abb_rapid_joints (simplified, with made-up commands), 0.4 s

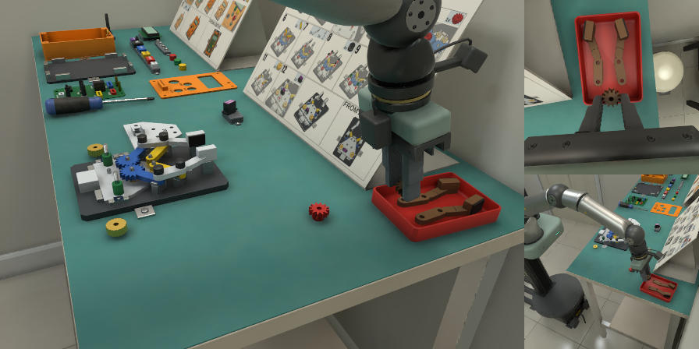R joints -1 59 -10 51 9 58 -3, 787 -40 58, 23 -2 -97, -6 -100 1, 25. Torso joints 489. Camera 410 -401 363, 38 77 -52, 90 -43 3
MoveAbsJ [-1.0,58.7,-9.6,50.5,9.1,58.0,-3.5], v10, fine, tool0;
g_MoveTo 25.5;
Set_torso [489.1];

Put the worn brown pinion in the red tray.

MoveAbsJ [-0.9,59.7,-9.5,48.8,9.3,57.8,-3.0], v20, fine, tool0;
g_MoveTo 0.3;
